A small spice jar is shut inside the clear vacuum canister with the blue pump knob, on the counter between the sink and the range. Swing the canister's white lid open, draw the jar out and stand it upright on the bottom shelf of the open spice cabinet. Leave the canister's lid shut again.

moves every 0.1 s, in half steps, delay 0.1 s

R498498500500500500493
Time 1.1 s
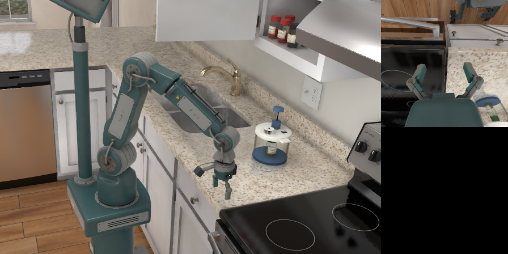C526 R540721568499600501455499589070

R507492509506508499500
R519482521515518496500
R533472536525532496500
R547466548535546498500
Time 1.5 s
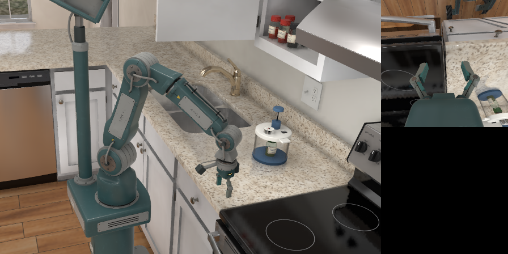C526 R543719571501600508464493593063

R556466558540552500500
R561468562544556503500
R564472565546556505500
R564476567547554508500
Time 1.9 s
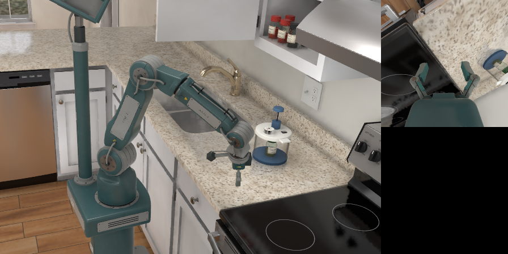C526 R555712584509593536503464593063

R564480567547554512500
R566484567548554514500
R564490565548552516500
R562492565550550518500
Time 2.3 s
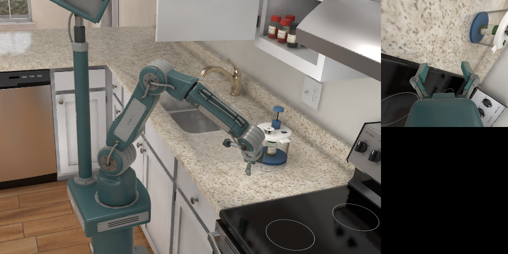C526 R570709599520578560542438566063

R562496565551550520500
R561498560551548520500
R559500558551546522500
R556502556551544524500
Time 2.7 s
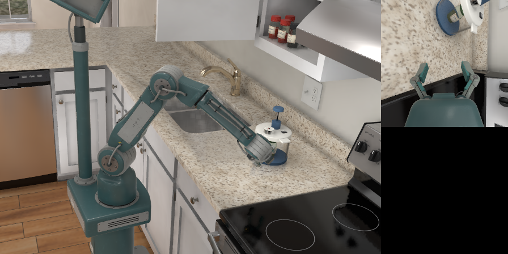C526 R584708612534556575569431521063

R554506555553542525500
R551508551555542525500
R547508546554540527500
R542510543554538527500
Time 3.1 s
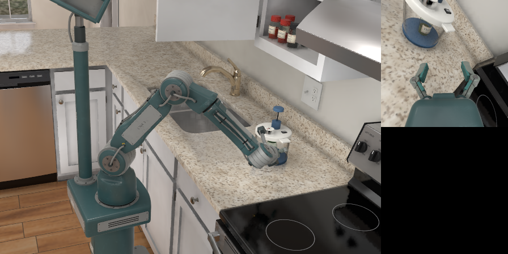C526 R596710624550534580581448472063

R536512538556536527500
R533512534556534527500
R526510526549530522500
R516508517538522516500
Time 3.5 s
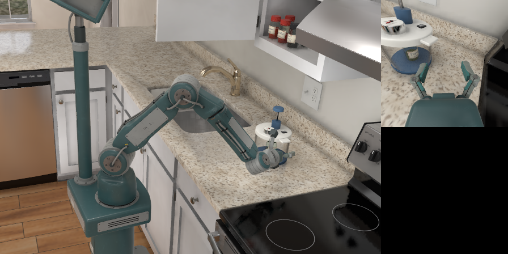C526 R605713632565513575576485437063

R509504509523514510500
R503500505511506506500
hold
hold
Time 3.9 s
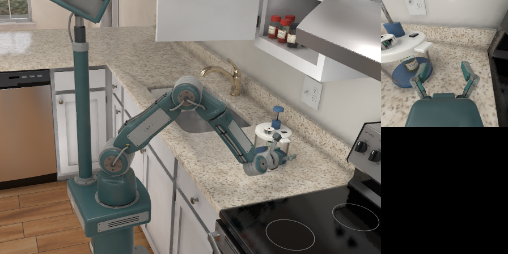C526 R607714634571507570570500429063

hold
hold
R496496499
R494494499
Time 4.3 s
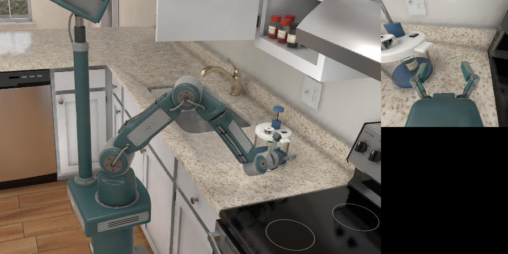C526 R607714634571507570570500429063

R496494499
hold
hold
hold
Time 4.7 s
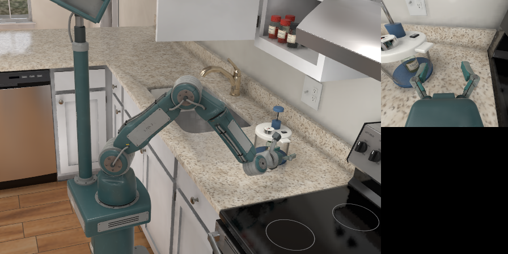C526 R606714634571507570570500429063

R517500519
R536504540
R541500547
R536492542
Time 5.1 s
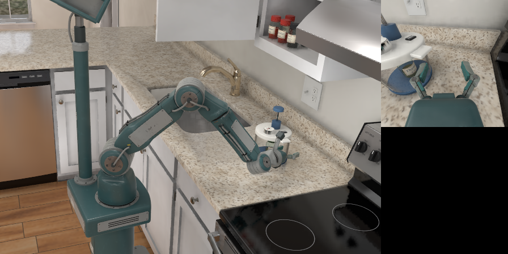C526 R612715640571507570571500429063

R522474526500502498500
R506454511
R496432510
R491418517
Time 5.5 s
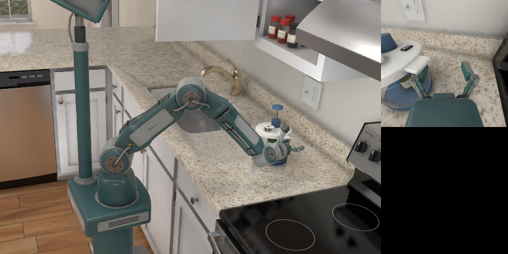C526 R616709644571507570570500429063

R487408528
R481408540
R476412551
R472418562
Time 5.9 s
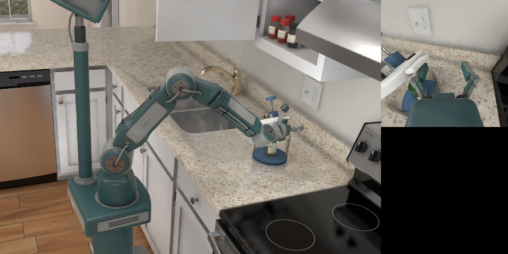C526 R613690652571507570570499429063

R468430570
R466440575
R465454577
R468466574
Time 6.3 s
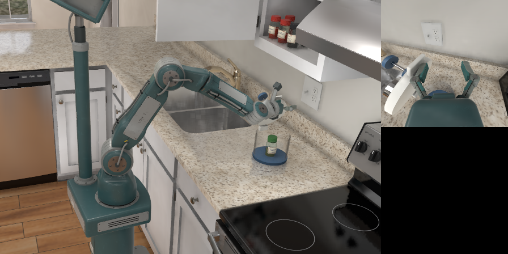C526 R606676667571507570570499428063

R472480558
R480490539
R488504500500500502500
R496518465495500505500
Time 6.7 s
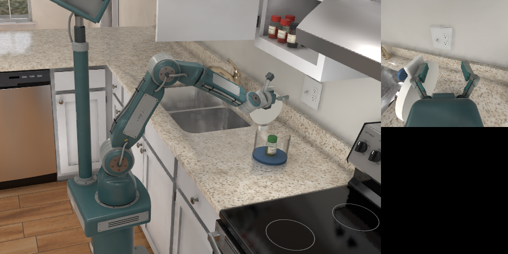C526 R601673679571507570570500428063

R496532451486498514500
R491542456478498523500
R489542470475500526500
R488538484473500528500
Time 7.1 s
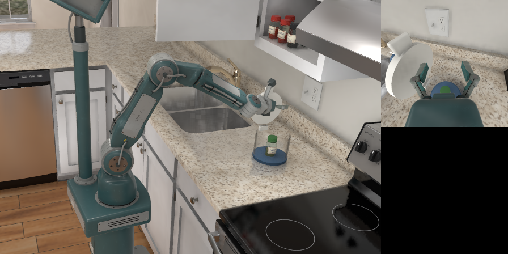C526 R600681670569524568571500429063

R491532491474500526500
R491528492476500522500
R489528494478500523500
R489528494478500523500
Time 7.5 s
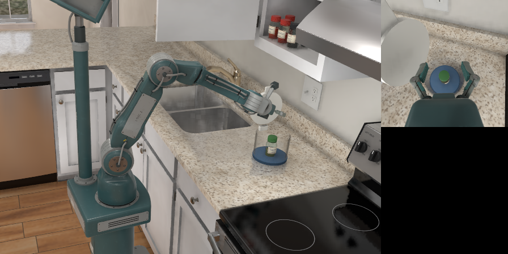C526 R598688668562549562571500429063

R489528494476500522500
R489532492476500524500
R487536492473500528500
R487538492471500530500
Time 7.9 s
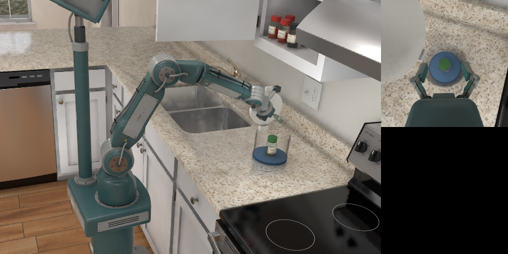C526 R596696667551569551571500430063

R487534492474500526500
R489526492478500523500
R493514495486500514500
R497506495493500505500
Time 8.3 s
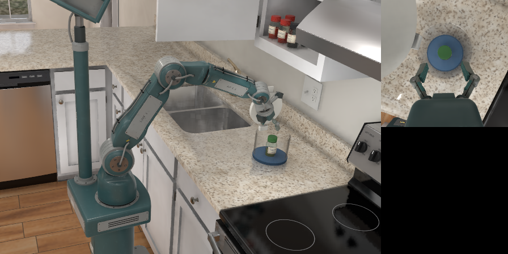C526 R594703666536585537571500430063

R496498497498500502500
hold
hold
hold
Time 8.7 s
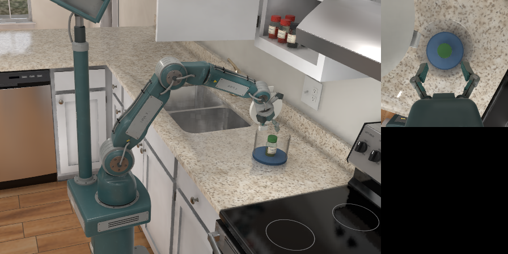C526 R594703665535587535571500430063

R505518505
R512540512
R518554517
R518554517
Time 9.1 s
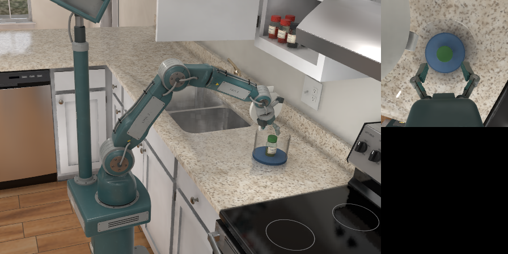C526 R596710667535587535571500430063

R516546515
R512530512
R507516507
R502506502
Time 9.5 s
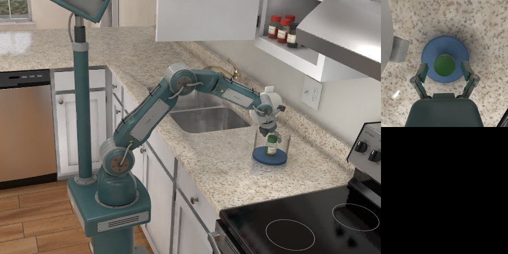C526 R599719671535587535571500430063

hold
hold
hold
R498496498500500500460
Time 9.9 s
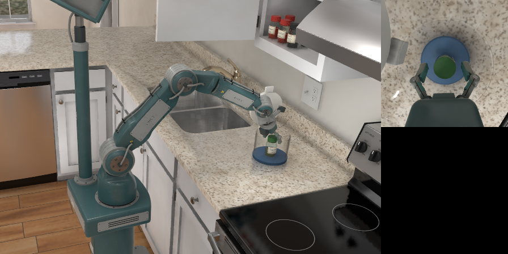C526 R599720671535587535571500430063

R498496498500500500460
R498496498502500500460
R498496500502500500460
R498498500500500500461
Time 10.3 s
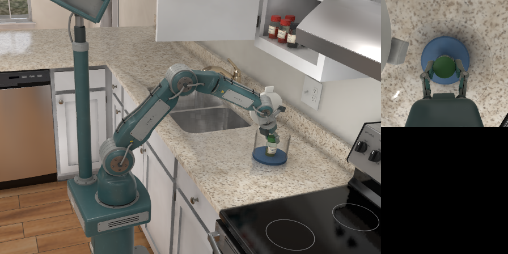C526 R599719671535586536571500430037

hold
R498484498
R499456496
R497420491
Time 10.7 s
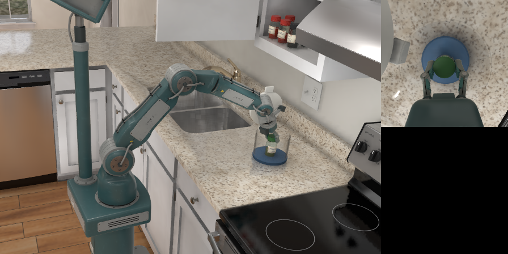C526 R599717671535587536571500430037

R496394489
R493388483
R486398473500502500500
R477424456500504500500
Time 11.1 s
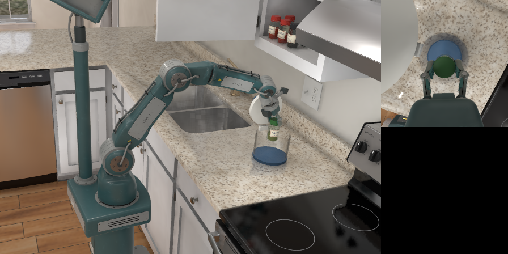C526 R598696668535587536571500430037

R466452434500506500500
R456480418500508500500
R453502411500510500500
R458532422500508500500
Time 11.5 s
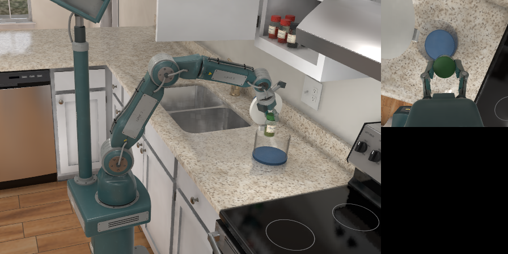C526 R591688653537586534567500426037

R467564440
R476588458500502500500
R483600469
R488592476
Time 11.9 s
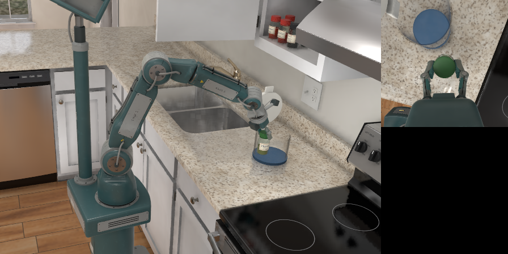C526 R584704641538586533565500424037

R490566484
R491538491
R495516493
hold
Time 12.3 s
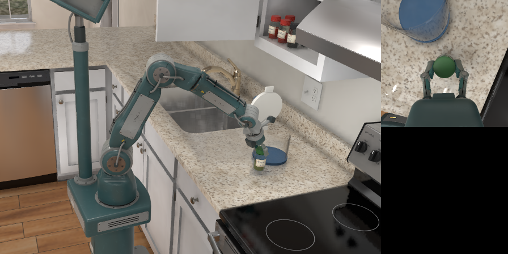C526 R583717638538586533565500424037

hold
R498496500
hold
hold
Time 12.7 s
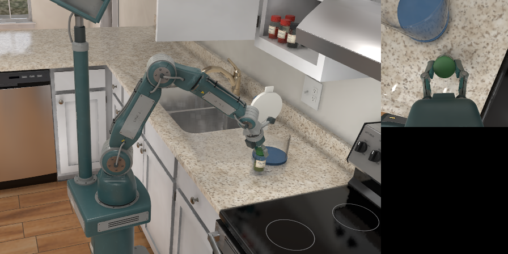C526 R583718638538586533565500424037

R498508500
R498518500
R498514500498500502500
R498504500498500500526
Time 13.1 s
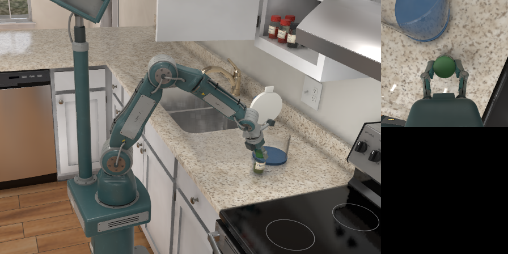C526 R583721638538586533565500424037

R498502498500500500500
R498500498
hold
R498496500500500498500
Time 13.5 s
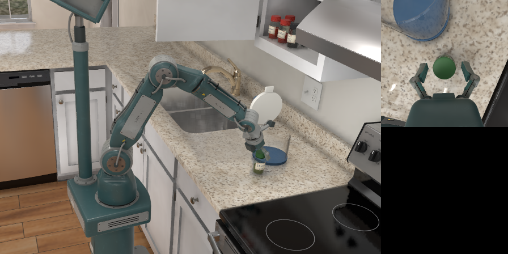C526 R583721638538587532565500424063

R498500500508500491500
R498502502515500484500
R500502500517500481500
R500504500515500482500
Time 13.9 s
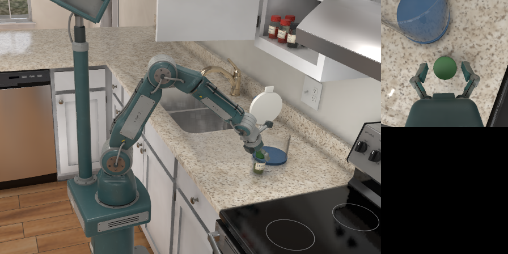C526 R583722639545581538565500424063

R498504498515500482500
R498502498515500482500
R498500500515500482500
R498502500515500482500
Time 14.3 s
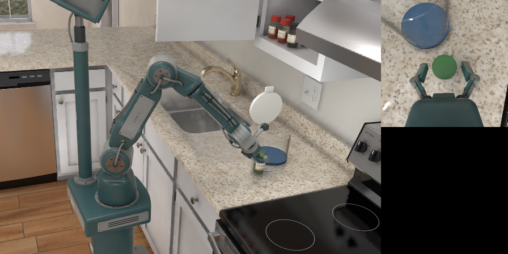C526 R583723639555569547565501424063

R500504500515500480500
R500504500518498477500
R500504500523498473500
R498504500527500468500
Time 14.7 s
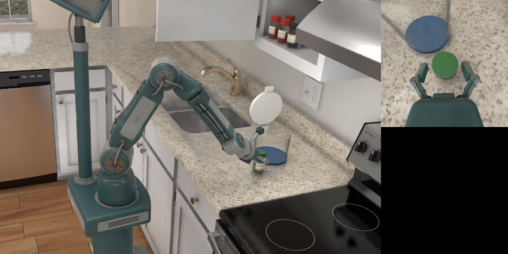C526 R583725639564553555565500424063

R498506500530500462500
R500508500533500461500
R500506498530500466500
R498504498523500473500
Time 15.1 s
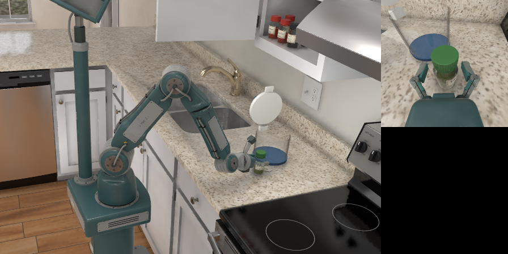C526 R583727639574521563565500424063

R498500500513500484500
R498498500505500493500
R498498500503500496500
hold
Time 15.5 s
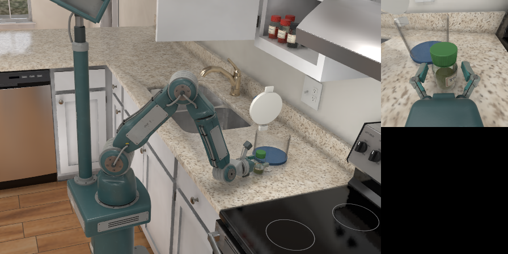C526 R583728639576508564564500424063

hold
hold
R498496500500500500460
R498496500500500500460
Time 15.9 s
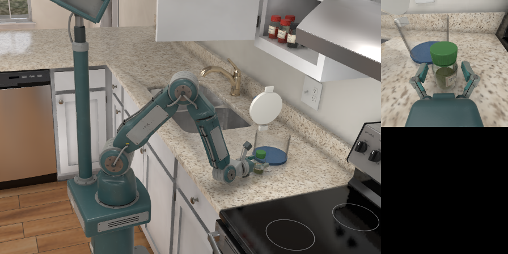C526 R583728639576507564564500424063

R498496500500500500460
R498498500500500500460
R498498500500500500490
R498498500500500500490
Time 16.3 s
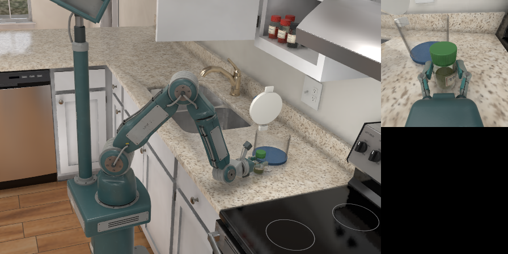C526 R583728639576507564564500424044

R498482500500500500490
R498456500
R498424502
R499400504500502500500
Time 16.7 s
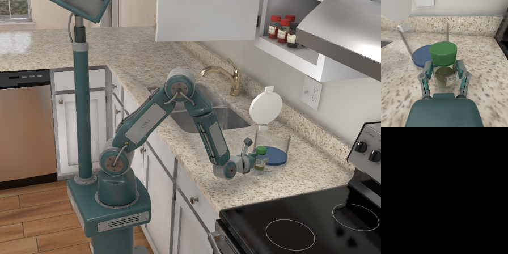C526 R583722639576507564564500424044

R501384504500504500500
R501376506500506500500
R503376507500506498500
R503374507500508498500
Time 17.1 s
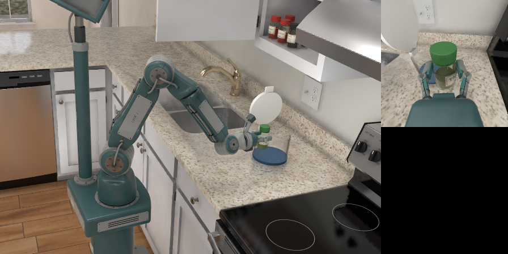C526 R584697640578507562562500422044

R503376509500508500500
R501374508500508500500
R503374507500506500500
R503376507500506498500
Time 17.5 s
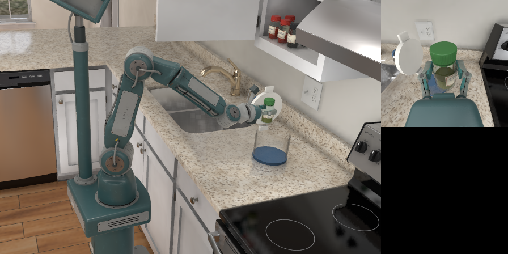C526 R585671642582507557558500418044

R503378507500508498500
R501376506500508500500
R501378506502506500500
R503378507502506498500
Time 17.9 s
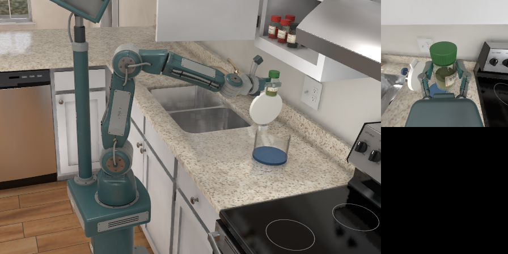C526 R586644644584508553553500415044

R505386505500508500500
R509396508500506500500
R515406510502506498500
R520414511502506500500
